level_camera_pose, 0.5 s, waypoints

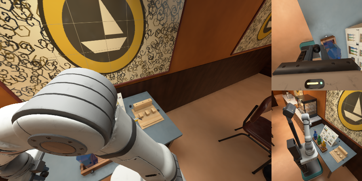R -392 544 92, -1 100 0, -18 0 98, 22. Base. Camera 1578, 0 65 76, 100 0 0
R402636273499600500482500598022 B500500500

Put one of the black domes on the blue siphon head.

R411616285499600500482500598014
